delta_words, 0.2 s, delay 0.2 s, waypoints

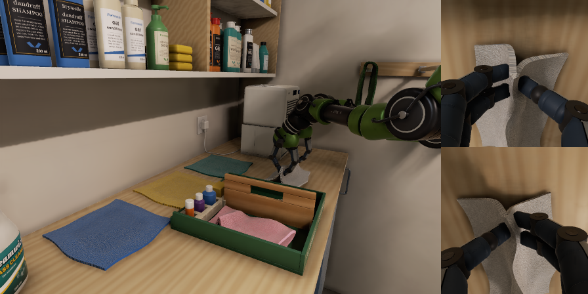R 323 326 1012, 0 100 0, 83 0 -56, 2, tips 0 -11 144, 12 6 146, -12 11 145. L 231 326 874, 0 100 0, -83 0 56, 4, tips 0 11 143, 12 -12 146, -12 -9 146. Base. Camera 386, 1 27 96, 100 -2 0

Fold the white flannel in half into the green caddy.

R left 12 up 47 near 7 tipaway 0 close 2t500509496i500491496m500495498 L left 1 up 47 near 15 ccw 5 close 4t500492496i500507497m500509496
